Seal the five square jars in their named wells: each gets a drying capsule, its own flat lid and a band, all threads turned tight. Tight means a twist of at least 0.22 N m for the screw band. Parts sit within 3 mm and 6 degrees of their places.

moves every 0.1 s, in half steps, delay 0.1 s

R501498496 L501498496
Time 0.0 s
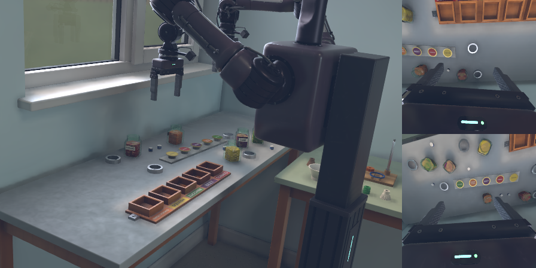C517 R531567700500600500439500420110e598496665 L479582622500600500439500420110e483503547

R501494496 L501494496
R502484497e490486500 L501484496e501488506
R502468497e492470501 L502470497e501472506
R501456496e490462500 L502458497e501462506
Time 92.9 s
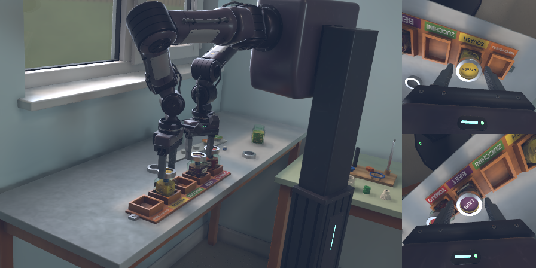C517 R511626602500600500418500443068e546520656 L486626562500600500476500403068e475516500

R503498500500494500500
R502498501500500500500
hold
R503500500500500500473 L503498500500500500473
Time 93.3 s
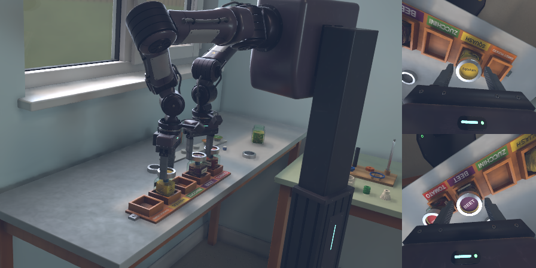C517 R511626602500600500419500441068e546520656 L487627562500600500479500402068e475516500

hold
R503498500
hold
hold
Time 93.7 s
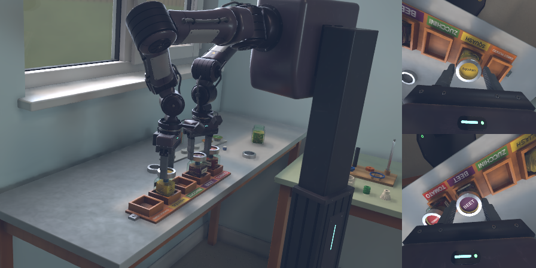C517 R511626602500600500419500441055e546520656 L487626562500600500479500402055e475516500

L503498500
R503498500500526500500 L503498500499526502500
R503498500500572500500 L503498500500572500500
R503500500499602502500e512544514 L502498501500604500500
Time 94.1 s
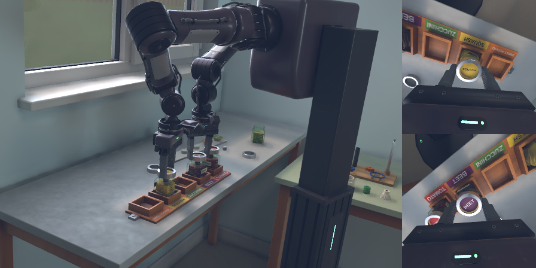C517 R511626602501600500407501464055e547522657 L486626562500600500454500411055e475516500

R503500500500612503500 L503498500500612500500
R503498500500612500500 L503498500502612501500
R503500500500610500500 L503500500502612501500
R503500500500612500500 L504500501500612500500
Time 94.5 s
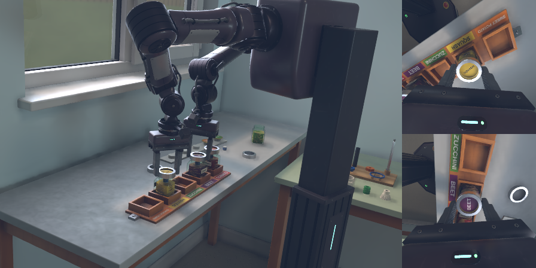C517 R510627602500600500412500547055e550532659 L486627562500600500403500477055e475516500

R503500500500612500500e504516498 L504498501500612500500
R503500500500610500500e500500497 L504498501500612500500
R504500498502612501500e500502497 L504500501500614500500
R504500498502612501500e498500496 L503500500500614500500
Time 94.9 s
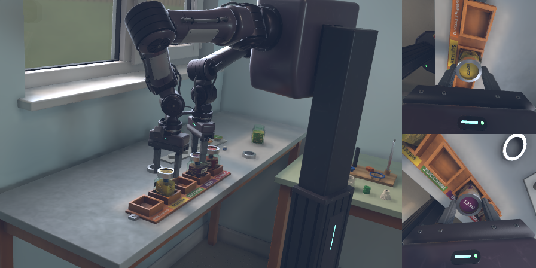C517 R510627602500600500479500598055e550534659 L486627562500600500420500560055e475516500

R504500498500612500500e500504497 L503498500501612498500
R504500498500610500500e500502497 L503498500501612498500
R504500498500612500500e498500496 L504500501500612500500
R504500498500612500500e500502497 L506500499500612500500
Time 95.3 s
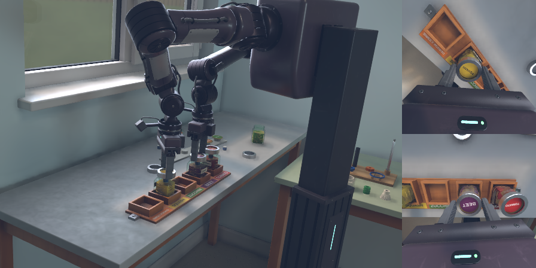C517 R510627603500600501561500579055e550534659 L486627562500600500494500600055e475516500

R504500498498612499500e500500500 L504500498500614500500
R504500498498612499500e500504497 L503500500500612500500
R504500498500610500500e498502496 L503498500500612500500
R504500498500610500500e498496499 L503500500500612500500
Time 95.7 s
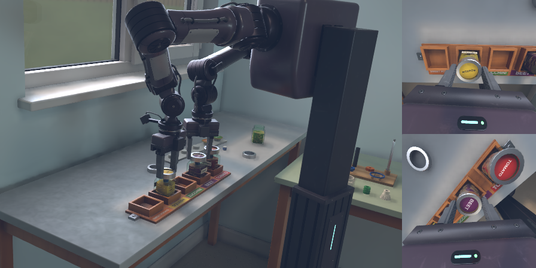C517 R510627603500600500600500505055e551534659 L486627562500600500573500569055e475516500

R504500498500612500500e498500496 L503500500500612500500
R504500498498612499500e498500496 L503500500500612500500
R504500498498612499500e501504498 L503500500500614500500
R504500498500612500500e500502497 L503500500500614500500
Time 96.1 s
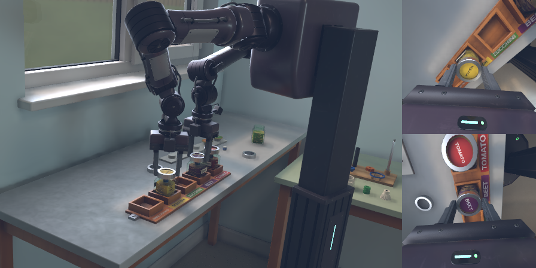C517 R511627603500600501569500427055e551534659 L486627562500600500599500488055e475516500

R504500498499612502500e500502500 L503500500500612500500
R504500498497606500500e500502500 L503498500500606500500
R501500498498594499500 L503498500500594500500
R501500498498566499500 L503498500500568500500
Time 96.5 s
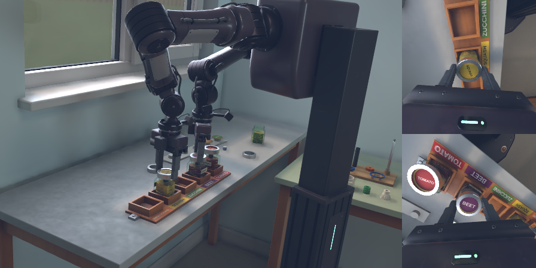C517 R511627603500600501496501400055e551536659 L487627562500600500560500420055e475516501

R504500498499530502500 L503498500500530500500
hold
hold
R501498498498500499513 L503498500500500500513
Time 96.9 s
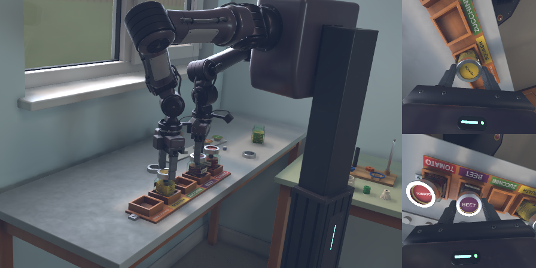C517 R511627603500600501482501402055e551537659 L487627562500600500549500413055e474516501

hold
hold
hold
hold
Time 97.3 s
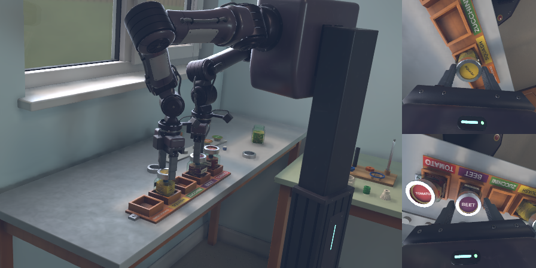C517 R510627602500600500482500402068e551537659 L487627562500600500549500413068e474516501

R504500501
R504500501500492500500 L503500500500492500500
R503498502500454500500 L503500500500454500500
R502498501500416500500 L503498500500414500500
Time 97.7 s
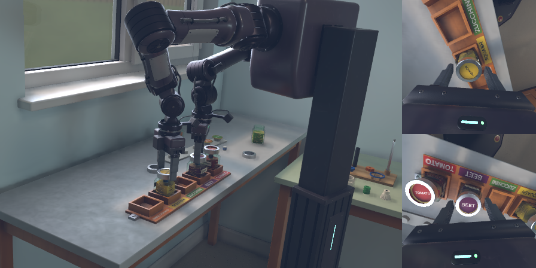C517 R511627602500600500498500400068e551536659 L487627562500600500562499422068e474516501

R503500500500400500500 L503498500500396500500
R503498500499396502500e486464495 L503498500499394502500
R503498500499396502500 L503498500499394502500
R503498500500396500500 L503498500502392501500
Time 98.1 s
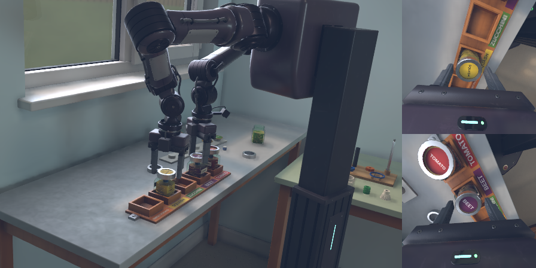C517 R511627602500600500570500428068e549529658 L486627562500600499600500491068e474517501

R503498500500396500500e493482492 L503498500500392500500
R503498500500398500500e496490495 L503498500500394500500
R503500502500398500500e496496495 L502500501500394500500
R502498501500396500500e502504501 L503500500500394500500
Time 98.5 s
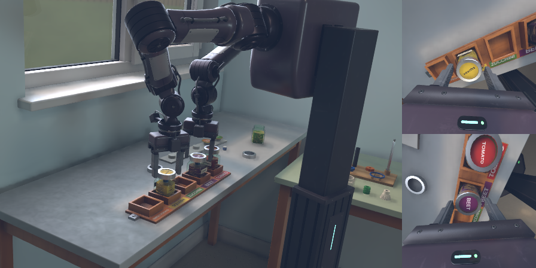C517 R511627602500600500600500490068e548526657 L487627562501600500580500560068e475516500

R503498500500396500500e502502501 L503498500499394502500
R503500500500396500500e500502497 L503498500499394502500
R503500500499396502500e498504496 L504498501500394500500
R503498500499398502500e500500500 L503498500500394500500
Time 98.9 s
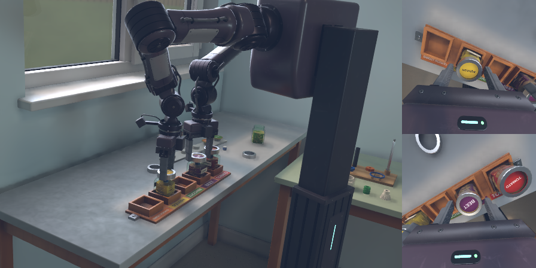C517 R511627602500600500569500572068e548526657 L487627562500600500501500600068e475516500

R504498501500396500500e502504501 L502498501500394500500
R503498500502396501500e500504497 L502500501500394500500
R503498500499396502500e498496499 L503500500500394500500
R503500500500396500500e500498500 L503498500500392500500
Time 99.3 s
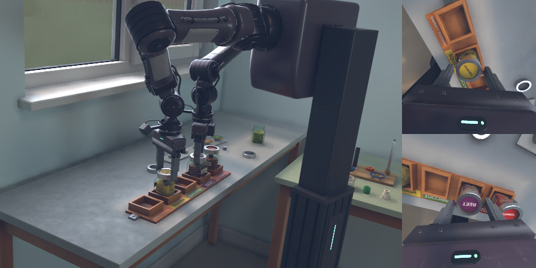C517 R511627602500600500495500600068e548526658 L486627562500600500427500568068e475516500

R502500501500398500500e498498496 L503498500500394500500
R503498500500398500500e498498496 L503498500500396500500
R503498500500408500500e498500496 L503498500500404500500
R503498500500424500500e502504501 L503498500500420500500
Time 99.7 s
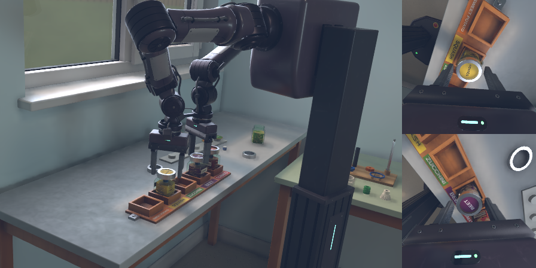C517 R511627602500600500428500569068e548526657 L487627562500600501400500496068e475516500

R502498501500456500500 L503498500500454500500
R503500500500486500500
hold
R503498500
